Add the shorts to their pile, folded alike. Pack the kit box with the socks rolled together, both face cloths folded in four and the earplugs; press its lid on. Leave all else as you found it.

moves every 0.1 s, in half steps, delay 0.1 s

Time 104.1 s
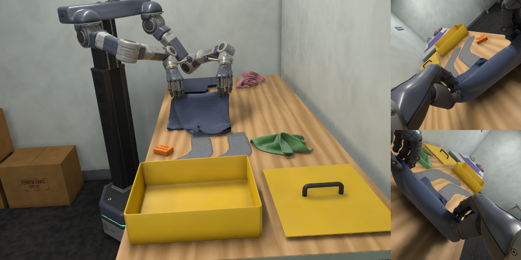C522 R472621668505598479524479405005t518542621i521562625m504562625r488558622l472558610e422560643 L521621666496598479518521596003t516458622i520439626m504441625r487445622l472444609e484602758

R496454472e491436484 L498454474
R496454472e487438485 L498452474e511484485
R496452472e481450483 L498452474e521466479
R496450472500498500500e477462483 L498450472
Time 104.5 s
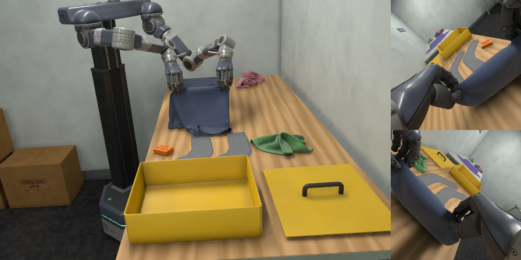C522 R472612662505598479524479405005t518542621i521562625m504562625r488558622l472558610e419546639 L521612660496598479517522596003t516458622i520439626m504441625r487445622l472444609e488597753

R498450472e473468480 L500448472500500498500
R498450470500498500500e473470484 L498448472
R496448472500498500500e471466484 L500446474
R497448476500498500500 L499448478
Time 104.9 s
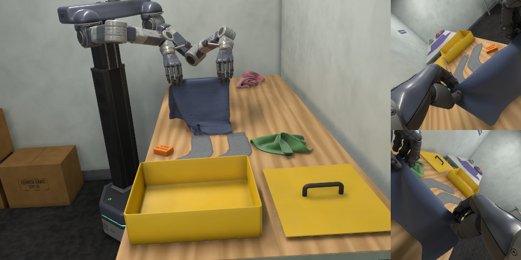C522 R472601655505598480526479406005t518542621i521562625m504562625r488558622l472558610e414538635 L522601654496598479518521596003t516458622i520439626m504441625r487445622l472444609e492589747

R499448482500498500500 L499446484
R497448488 L499448490
R498448494498498500500t500515493 L498448496
R498450498498496500500e486468499 L498450500500498500500
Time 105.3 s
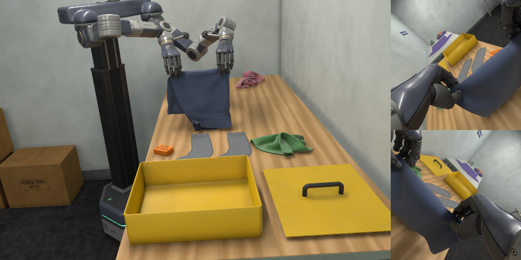C522 R472590652506598480527479406005t518542621i521562625m504562625r488558622l472558610e408532633 L522589650496598479518521596003t516458622i520439626m504441625r487445622l472444609e494582743

R498452500500496500500 L498450504
R498452504500496500500 L498452506500498500500
R498454504500496500500 L498454506498496500500
R498454504500496500500 L498454508
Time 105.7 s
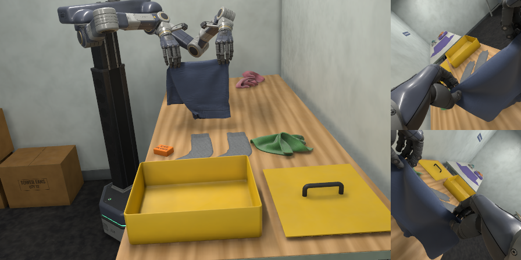C522 R472579652506598480530479407005t518543621i521562625m504562625r488558622l472558610e406526633 L522579650496598479516521596003t516458622i520439626m504441625r487445622l472444609e496576741

R496456506500496500500e492480502 L499456512500498500500
R496460508e494478504 L499460512
R496476506 L496476508500498500500
L498490504
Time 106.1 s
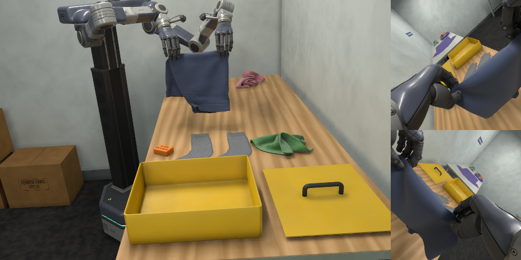C522 R472571653507598480532479408005t518543621i521563625m504562625r488558622l472558610e404521633 L522570652497598479515522597003t516458622i520439626m504441625r487445622l472444609e498572741

hold
hold
hold
R498498502
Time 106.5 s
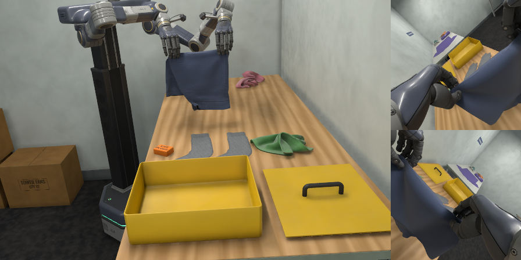C522 R472571653507598480532479408005t518543621i521563625m504562625r488558622l472558610e404521633 L522570652497598479514522597003t516458622i520439626m504441625r487445622l472444609e498572741

hold
hold
hold
hold
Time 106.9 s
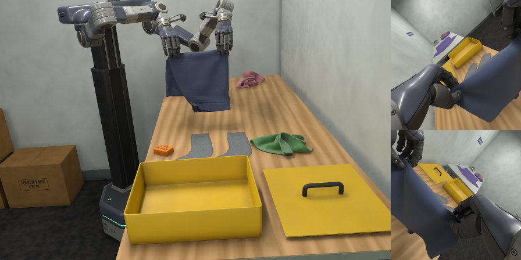C522 R472571653507598480532479408005t518543621i521562625m504562625r488558622l472558610e404521634 L522570652497598479514522597003t516458622i520439626m504441625r487445622l472444609e498572741

hold
hold
hold
hold
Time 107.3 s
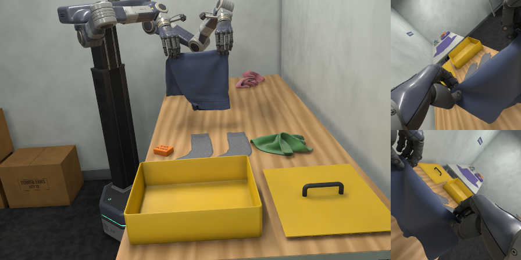C522 R472571653507598480532479408005t518543621i521563625m504562625r488558622l472558610e404521634 L522570652497598479514522597003t516458622i520439626m504441625r487445622l472444609e498572741

hold
hold
hold
hold
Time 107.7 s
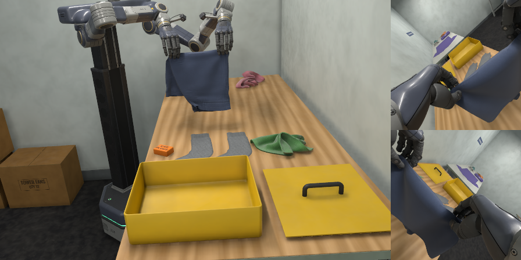C522 R472571653507598480532479408005t518543621i521562625m504562625r488558622l472558610e404521634 L522570652497598479514522597003t516458622i520439626m504441625r487445622l472444609e498572741

hold
hold
hold
hold
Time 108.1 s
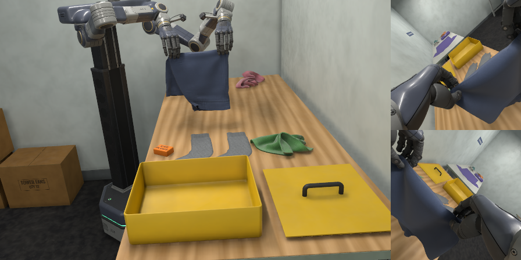C522 R472571653507598480532479408005t518543621i521563625m504562625r488558622l472558610e404521634 L522570652497598479514522597003t516458622i520439626m504441625r487445622l472444609e498572741

hold
hold
hold
hold
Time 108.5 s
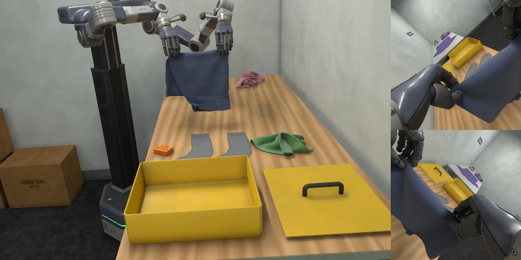C522 R472571653507598480532479408005t518543621i521562625m504562625r488558622l472558610e404521634 L522570652497598479514522597003t516458622i520439626m504441625r487445622l472444609e498572741

hold
hold
hold
hold
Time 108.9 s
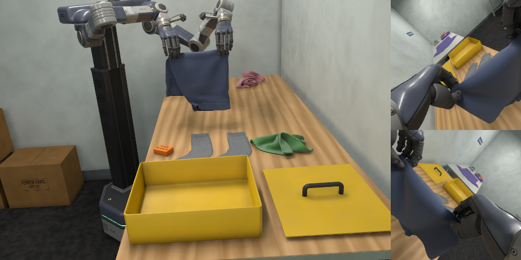C522 R472571653507598480532479408005t518543621i521563625m504562625r488558622l472558610e404521634 L522570652497598479514522597003t516458622i520439626m504441625r487445622l472444609e498572741

hold
hold
hold
hold
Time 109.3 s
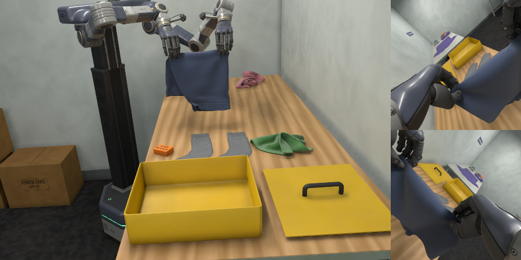C522 R472571653507598480532479408005t518543621i521563625m504562625r488558622l472558610e404521634 L522570652497598479514522597003t516458622i520439626m504441625r487445622l472444609e498572741

hold
hold
Re502518494
Re507538490
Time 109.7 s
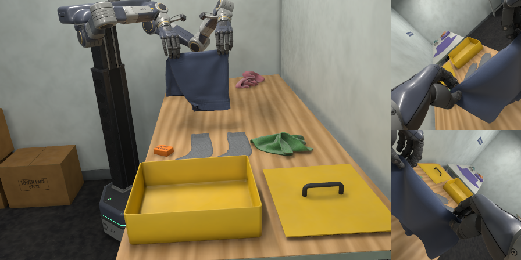C522 R472571653507598480532479408005t518543621i521563625m504562625r488558622l472558610e404521634 L522570652497598479514522597003t516458622i520439626m504441625r487445622l472444609e498572741

Re507540490
hold
hold
hold
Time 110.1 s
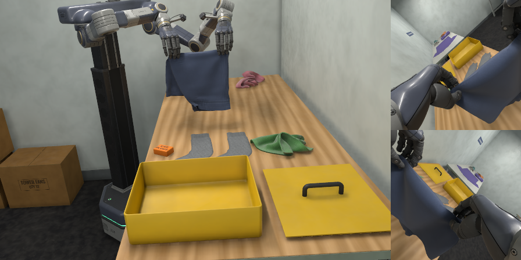C522 R472571653507598480532479408005t518543621i521563625m504562625r488558622l472558610e405527632 L522570652497598479514522597003t516458622i520439626m504441625r487445622l472444609e498572741

B500500501
B499501506
B498502514
L498498504 B497503523
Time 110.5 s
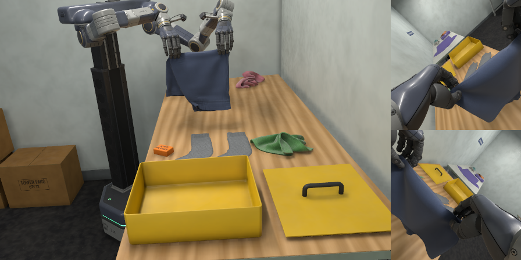C522 R473571654507598480534479408005t518543621i521563625m504562625r488558622l472558610e406527632 L523570654497598479513521597003t516458622i520439626m504441625r487445622l472444609e498572742

B496505532
B495506540
B494507548
B493508555
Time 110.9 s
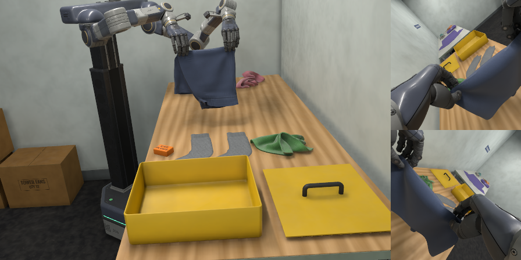C522 R483571666509598481543479412005t518543621i521563625m504562625r488558622l472558610e417527637 L532570672499598478503522598003t516458622i520439626m504441625r487445622l472444609e498572755

B492509561
B492510566
Rr500499500 B491510571
B490511575
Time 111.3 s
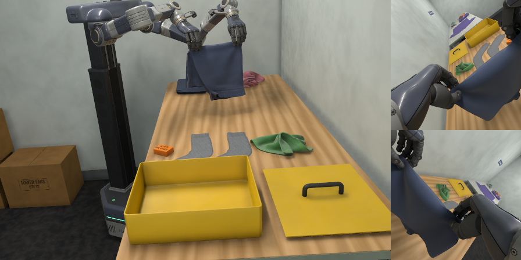C522 R496571692512598483559479422004t519543621i521563625m504562625r488557622l472558610e436527650 L544570707503598479484522596003t516458622i520439626m504441625r487445622l472444609e495572780

B490511578
B490511580
B489511580
B489512580
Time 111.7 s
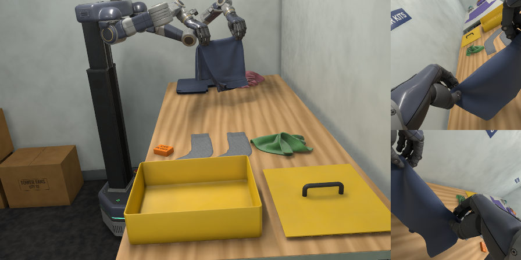C522 R506571726516598487576479439004t520543621i521563625m504561625r488557622l472558610e458527671 L549570752508598480461522590003t515458622i520439626m504441625r487445622l472444609e484572811

Rt498515494 B490512579
B490511577
B490510574
Ri499485495r500499500 L496498498502500500500 B491510570
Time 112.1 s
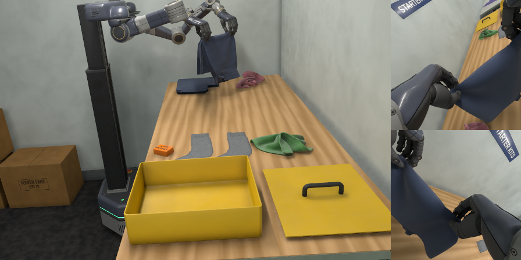C522 R507571762519598491589479458004t520543622i521563625m504561625r488557622l472558610e474527697 L542570798513598482441522578003t515458622i520439626m504441625r487445622l472444609e465572839

Rt498516493m500493498 L496496496 B492509565
B492508559
Rl500499500 Li500516494 B493508552
Ri500484495r500499500 B494507545
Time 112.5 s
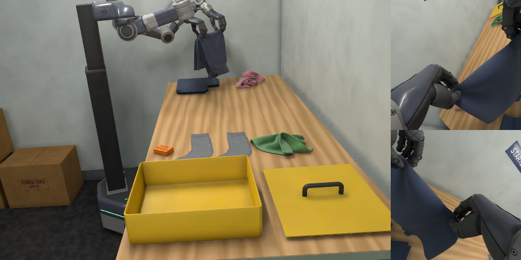C522 R502571790520598495595479476003t521543622i520562625m504560625r488556622l472558610e482527721 L529570832516598486427521565003t514458622i520439626m504441625r487445623l472444609e445572858

B496506537
Rm500494497 B497504529
Rt497517492m500493497r500499500l500499500 B498503520
B498502512
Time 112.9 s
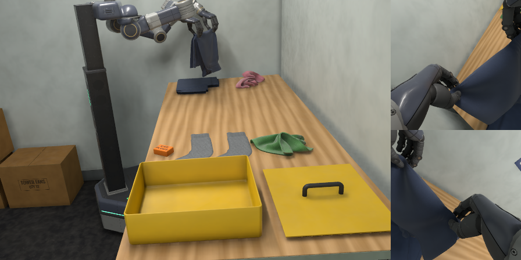C522 R496571805521598497597479487003t521542622i521562626m504559625r488555622l472557609e484527735 L519570850517598488421521557003t514458622i521439626m504441625r487444623l472444609e431572868

hold
hold
hold
hold
